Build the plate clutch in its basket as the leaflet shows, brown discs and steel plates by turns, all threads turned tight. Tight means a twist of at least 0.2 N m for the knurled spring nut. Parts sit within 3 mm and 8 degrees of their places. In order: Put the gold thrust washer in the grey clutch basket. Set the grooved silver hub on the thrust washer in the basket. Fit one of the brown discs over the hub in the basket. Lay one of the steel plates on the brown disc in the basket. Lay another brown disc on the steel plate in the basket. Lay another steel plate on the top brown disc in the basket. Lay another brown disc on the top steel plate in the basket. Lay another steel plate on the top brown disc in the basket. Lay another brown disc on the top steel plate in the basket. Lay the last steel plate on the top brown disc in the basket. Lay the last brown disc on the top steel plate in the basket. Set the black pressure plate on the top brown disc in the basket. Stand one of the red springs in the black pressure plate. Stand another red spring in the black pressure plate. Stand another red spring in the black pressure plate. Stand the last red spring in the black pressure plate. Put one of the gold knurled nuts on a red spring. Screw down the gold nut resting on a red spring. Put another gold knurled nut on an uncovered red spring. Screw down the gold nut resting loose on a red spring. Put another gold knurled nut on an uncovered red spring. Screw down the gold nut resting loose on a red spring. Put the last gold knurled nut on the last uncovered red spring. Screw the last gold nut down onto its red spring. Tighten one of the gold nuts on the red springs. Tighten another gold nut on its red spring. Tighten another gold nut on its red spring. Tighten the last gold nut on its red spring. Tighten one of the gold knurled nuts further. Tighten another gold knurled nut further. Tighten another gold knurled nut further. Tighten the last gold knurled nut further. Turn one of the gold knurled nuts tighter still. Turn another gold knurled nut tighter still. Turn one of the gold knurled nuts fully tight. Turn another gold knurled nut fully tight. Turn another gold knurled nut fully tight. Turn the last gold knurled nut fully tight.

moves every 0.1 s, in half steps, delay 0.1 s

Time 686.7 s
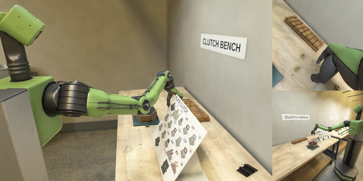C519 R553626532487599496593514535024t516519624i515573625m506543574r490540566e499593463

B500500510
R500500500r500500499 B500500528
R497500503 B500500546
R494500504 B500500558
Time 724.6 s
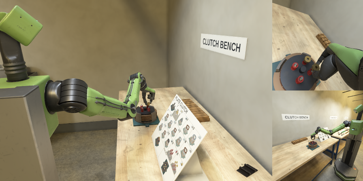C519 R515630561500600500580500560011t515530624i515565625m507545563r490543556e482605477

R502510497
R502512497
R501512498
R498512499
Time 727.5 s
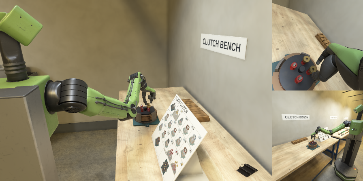C519 R516629560500600500580500560017t515525624i515569626m506545571r490540565e483605477

hold
Rm500500501
Rt500492500i500508500m500499501
Rt500484500i500516500
Rt500477500i500523500m500499501
Rt500474500i500525500m500500501
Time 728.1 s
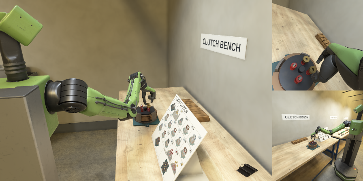C519 R515629560500600500580500560028t515518625i515577626m506544574r490540566e483605477

Rt500478498i500521498
hold
hold
hold
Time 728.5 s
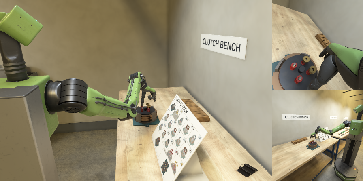C519 R515629560500600500580500560069t515490623i515605624m506544574r490540566e483605477

hold
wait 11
R485506480500504500500
R472512459498506499500
R464518447499508497500
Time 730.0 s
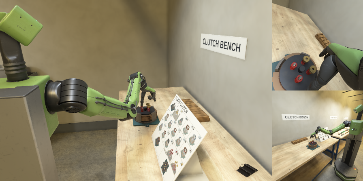C519 R514629559500600500581500559072t515488623i515606624m506544574r490540566e483606476

R464520449
R476530467500504500500
R487534487
R485524497499498502500
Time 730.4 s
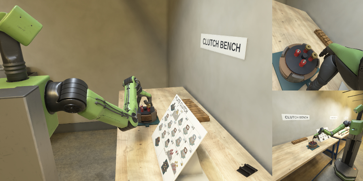C519 R508634549502600500583499556072t515488623i515606624m506544574r490540566e484615467

R477510499499494502500
R476500500
R479500503499494502500
R483500508500494500500
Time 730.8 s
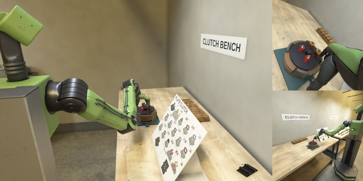C519 R505637548501600500582500557072t515488623i514606623m506544574r490540566e482617466

R483500510502494501500i503500500
R484498513502494501500i505500501
R484498516500492500500
R485500522500492500500i508500501
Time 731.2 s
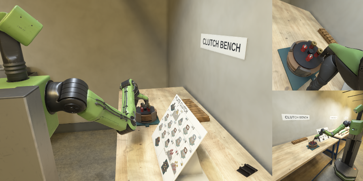C519 R503637549500600500581500559071t515488623i511605623m506544574r490540566e481617466

R489502527500492500500i508503500
R497502527i506506499
R505500521500496500500i503508498
R510500514i502508497
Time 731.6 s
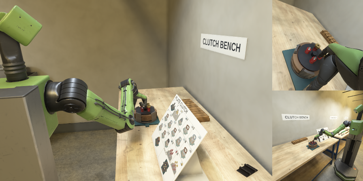C519 R500637552499600500578501562069t515488623i518601626m506544574r490540566e480617468

R512500511
R513498506500502500500
R515498503i499504498
R516500498501504498500i498505498
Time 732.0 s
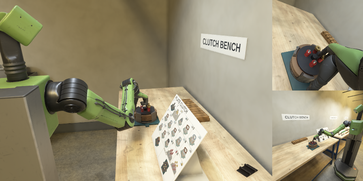C519 R503637555499600499578501563071t515488623i520604625m506544574r490540566e480615470

R516500494501504498500i497505497
R515502488500506500500i496506497
R513502485500508500500i494504498
R511502481i493503498
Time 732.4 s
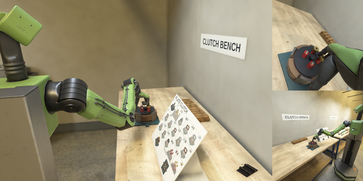C519 R505637555500600500579500562072t515488623i521606624m506544574r490540566e481614470

R508502477498506499500i492501499
R504502476497506501500i492496501
R496502478i492491502
R490502483i495489504
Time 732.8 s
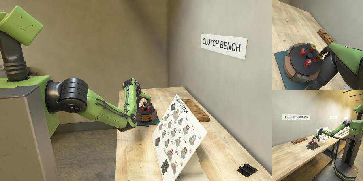C519 R507637552501600500581500559077t515488623i515615619m506544574r490540566e482615468

R486502488i499490504
R483500493i502492503
R482500498500498500500i502494502
R483500503500496500500i503498501
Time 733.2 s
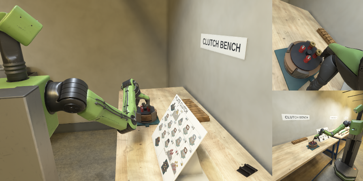C519 R505637549500600499582500558071t515488623i510603624m506544574r490540566e482617466

R484500506500496500500i504500500
R487498508500494500500i504502500
R488500514500494500500i505503500
R492500519502494501500i505505499
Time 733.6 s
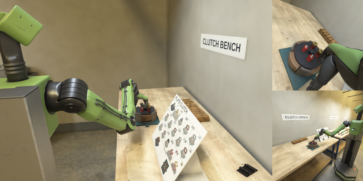C519 R502637549500600499580500560069t515488623i512599625m506544574r490540566e481617466

R497500519i505505499
R502500518500496500500
R505500518500496500500
R509500516i501505498
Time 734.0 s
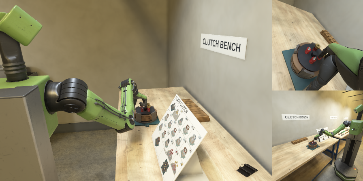C519 R501637552499600500578501562068t515488623i517598626m506544574r490540566e480617468

R513500513i500504499
R514500507500502500500i499504499
R516500501i499502500
R517498497500504500500i498500500
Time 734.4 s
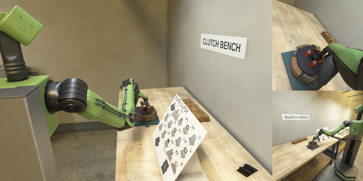C519 R503637555499600500578501563070t515488623i518601625m506544574r490540566e479615470

R517500492500506500500i498499500
R518500488500506500500i495499499
R517500482498506499500i494500499
R513500477498508499500i492499500
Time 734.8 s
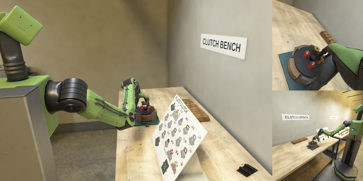C519 R504637555500600500579500562069t515488623i521600625m506544574r490540566e480614470

R512500472i491495501
R509500470500508500500i491490502
R502500468500508500500i490485503
R494502469i491480504
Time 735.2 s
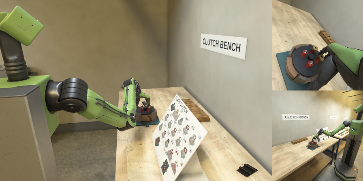C519 R506637554501600500580499560075t515488623i520612622m506544574r490540566e482615469

R484502477i496479505
R480502491499500502500i501488503
R483502501499498502500i502507499
R486500503499496502500i503513498
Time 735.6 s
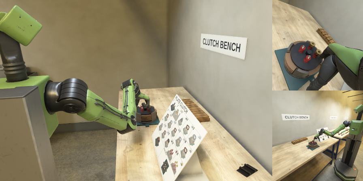C519 R504637549500600500582500558065t515488623i512592626m506544574r490540566e482617466

R487498501500496500500i503512498
Ri503508498
Ri503506498
Ri504506498
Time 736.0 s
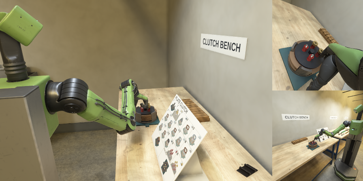C519 R502637549500600499580501559070t515488623i513602625m506544574r490540566e481618466

Ri504508497
Ri503509497
Ri503510497
Ri502510496
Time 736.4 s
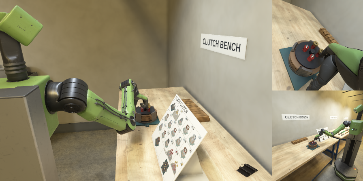C519 R502637549499600499580501559069t515488623i515601625m506544574r490540566e481618466

R498496506501498498500i502511496
R496496509501496498500i502511496
R494496515503494499500
R497496519503494499500i503511496
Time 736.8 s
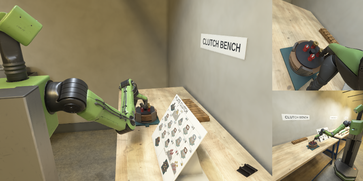C519 R501637549499600499580501560071t515488623i515603624m506544574r490540566e480617467

R501496520503494499500
R507496519i502512495
R510494517
R514492512i499511495
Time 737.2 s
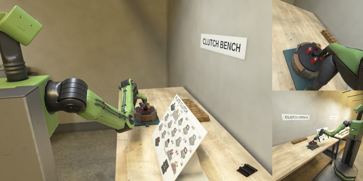C519 R500638553499600499578501562071t515488623i518605624m506544574r490540566e479617469

R516492508i499510495
R516500501i498505497
R516500498500502500500i497502499
R515500496500504500500i497501499
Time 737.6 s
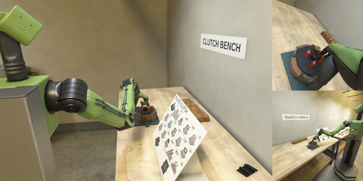C519 R503637555499600500578500563075t515488623i518612621m506544574r490540566e480615470

R516500491500506500500i496500499
R515502486500506500500i496498500
R510502482498506499500i495497501
R505502479498506499500i495495501
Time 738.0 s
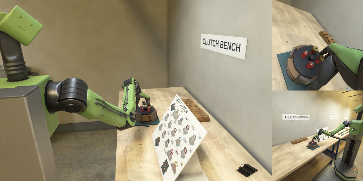C519 R506637555500600500579500561075t515488623i518612621m506544574r490540566e481614470

R500502478i495493502
R497502479500506500500i497491503
R492502483i499489504
R487502487i501489504
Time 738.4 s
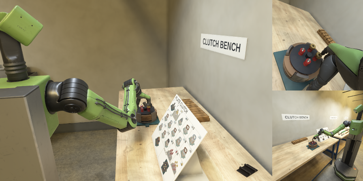C519 R507637551501600500581499558075t515488623i512612620m506544574r490540566e482616467

R484502492i502492503
R481502497499498502500i503494502
R480500501499496502500i503497501
R485500504500494500500i503500500
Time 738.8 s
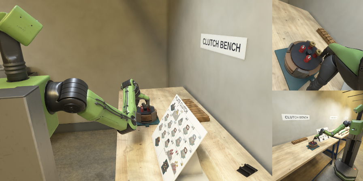C519 R504637549500600500582500558069t515488623i512601624m506544574r490540566e482617466

R487500508500494500500i504500500
R487500513500494500500i504500501
R489500517499494502500i504500501
R494500516i502499501
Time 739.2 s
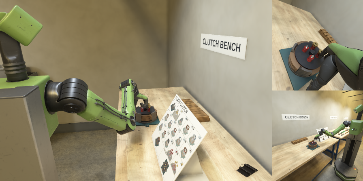C519 R501637550500600500580500561068t515488623i516598625m506544574r490540566e481617467

R499498516500496500500i501498500
R503500514i499504499
R505500513i498508498
R508500510i498508498
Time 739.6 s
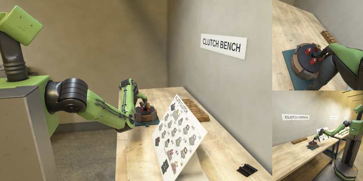C519 R501637553499600500578501563068t515488623i517597626m506544574r490540566e479616469

R514500507i498508497
R518500505i498508497
R520498499501504498500i497509496
R519498493501506498500i497509496
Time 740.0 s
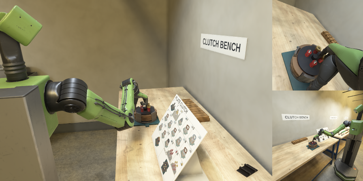C519 R502637555499600499577501563070t515488623i517602625m506544574r490540566e479615470

R518498488500506500500i496506497
R516498484500506500500i496501499
R512500482500506500500i496496501
R508500481500506500500i496492503
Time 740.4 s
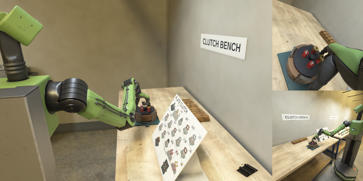C519 R505637554500600500579500561075t515488623i517612620m506544574r490540566e481614470

R502500479500506500500i496488504
R497500479i498485505
R492500480i500482505
R486500486i502483505
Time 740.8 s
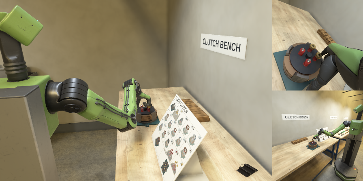C519 R507637551501600500581500558074t515488623i511610621m506544574r490540566e482615468

R481502492i503487504
R481502497499498502500i503494502
R486500500499496502500i502504500
R489500502500496500500i501511498
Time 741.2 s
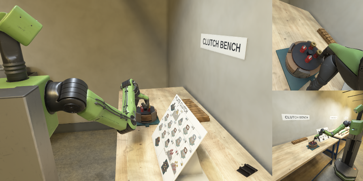C519 R503637549500600500581500558065t515488623i514592627m506544574r490540566e482617466

R489500505500496500500i501512497
R490498508500496500500i501509497
R491498513500494500500i501509497
R495500518i501510497
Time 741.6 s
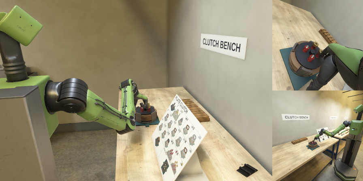C519 R501637550500600499580500560069t515488623i514599625m506544574r490540566e481617467

R499500519502496501500i502510497
R505500518i502511496
R509500518i502513495
R514500515i501514495
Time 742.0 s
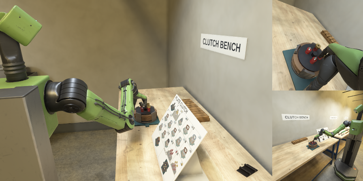C519 R500637553499600500578501563069t515488623i516600625m506544574r490540566e479617469

R518500510i499509496
R518498502i498502499
R516498498500504500500i498496501
R513498495500504500500i498492503
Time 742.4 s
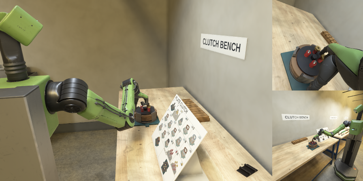C519 R503637555499600500578501563075t515488623i517612621m506544574r490540566e480615470

R512500493500504500500i497490503
Ri496489504
Ri496487504
Ri496486503
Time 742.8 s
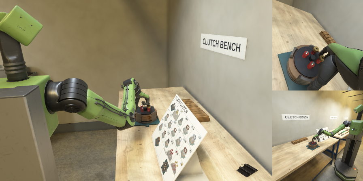C519 R505637555500600500579500562072t515488623i518607623m506544574r490540566e480614470

Ri495485503
hold
hold
R503504485497504501500i494487502
R506504480497506501500
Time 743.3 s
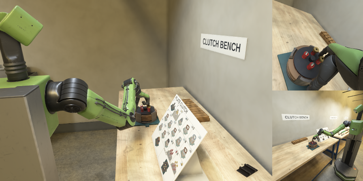C519 R505636556500600501579499562071t515488623i518604624m506544574r490540566e481614470

R508504474497508501500
R507504471497510501500i493487502
R502502468
R498502467i492483504
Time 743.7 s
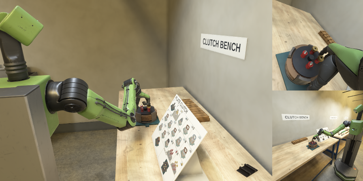C519 R506637554501600500580499560074t515488623i517609622m506544574r490540566e481615469

R490504472
R482502483
R481502497i501503499
R486502500502498501500i503511498
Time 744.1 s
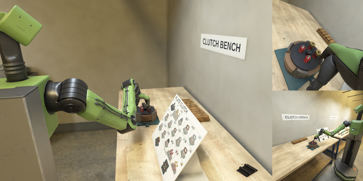C519 R504637549501600499581500558065t515488623i511592627m506544574r490540566e482617466

R487500501502496501500i503512497
R486498503500496500500i504509498
R487496508500496500500i504507498
R490498515500494500500i505508498
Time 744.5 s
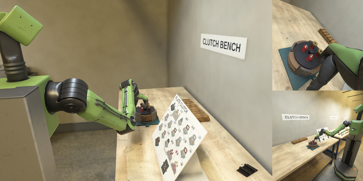C519 R502637549500600500580500560069t515488623i513601625m506544574r490540566e481618466

R492498519500494500500i505509497
R497500519502494501500i504510497
R501500520i503511496
R507500519i502512495
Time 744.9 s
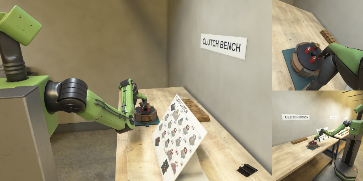C519 R500637552500600500578501562069t515488623i516600626m506544574r490540566e480617468

R510500517500498500500i501513495
R514500512i500512495
R515500506
R516498501500502500500i499505498
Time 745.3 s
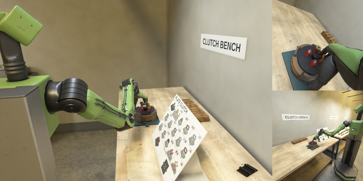C519 R502637555499600500578501563074t515488623i519610622m506544574r490540566e479615470

R516498498500504500500i498503498
R515500496500506500500i498501499
R511500491i497497501
R509500487501504498500i496496502
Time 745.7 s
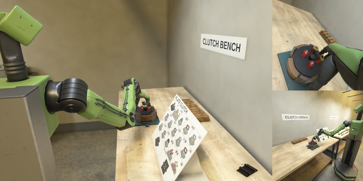C519 R505637555500600499579501561076t515488623i518614620m506544574r490540566e480614470

R506500484501506498500i496494502
R502500482i496491503
R497502483497504501500i497490504
R492502483497504501500i499490504
